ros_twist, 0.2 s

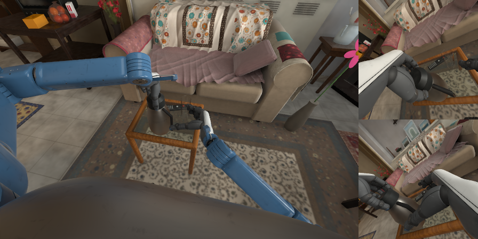R 605 110 216, 30 90 -30, 95 -32 -1, 136, tips 21 -16 175, 30 147 178, 5 149 178, -17 149 173, -40 147 146. L 644 250 266, 1 -1 -100, -95 -30 0, 83, tips 22 -17 177, 30 -122 178, 6 -122 178, -18 -116 172, -39 -126 155. Camera 132 19 763, 63 14 -76, 22 -98 0

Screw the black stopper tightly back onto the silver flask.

right_twist: {linear: {x: 0.000, y: 0.000, z: 0.000}, angular: {x: 0.00, y: 0.00, z: 0.00}}
right_gripper: {position: 0.136}
right_thumb: {thumb_x: 0.000, thumb_y: 0.000, thumb_z: 0.000}
right_index: {index_x: 0.000, index_y: 0.000, index_z: 0.000}
right_middle: {middle_x: 0.000, middle_y: 0.000, middle_z: 0.000}
right_ring: {ring_x: 0.000, ring_y: 0.000, ring_z: 0.000}
right_little: {little_x: 0.000, little_y: 0.000, little_z: 0.000}
left_twist: {linear: {x: -0.010, y: -0.015, z: -0.011}, angular: {x: -0.02, y: -0.02, z: 1.15}}
left_gripper: {position: 0.068}
left_thumb: {thumb_x: 0.000, thumb_y: 0.000, thumb_z: 0.000}
left_index: {index_x: 0.000, index_y: 0.000, index_z: 0.000}
left_middle: {middle_x: 0.000, middle_y: 0.000, middle_z: 0.000}
left_ring: {ring_x: 0.000, ring_y: 0.000, ring_z: 0.000}
left_little: {little_x: 0.000, little_y: 0.000, little_z: 0.000}
